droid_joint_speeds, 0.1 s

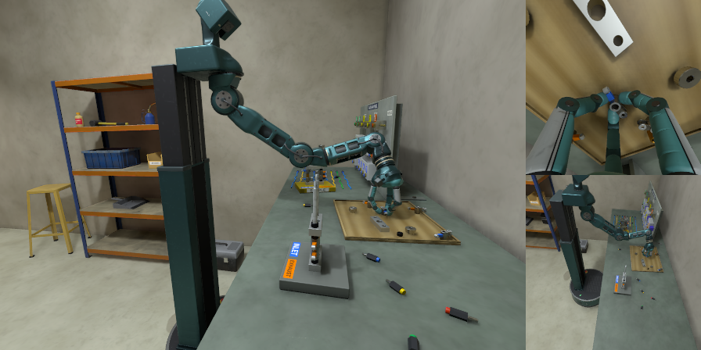R joints -4 47 59 -35 -86 -119, 649 -21 25, 1 0 -100, -50 87 0, 18, tips 0 -17 152, 16 9 152, -15 8 153. Torso joints 653. Base. Camera 410 -928 342, -21 96 -20, 98 21 -3

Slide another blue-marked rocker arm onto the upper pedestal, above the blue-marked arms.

[-0.02, 0.08, -0.16, -0.18, -0.34, 0.62, 0.98, 0.000, 0.000, 0.000, 0.000, 0.000, 0.000, 0.000, 0.000, 0.000, 0.000, 0.000, 0.000, 0.00]
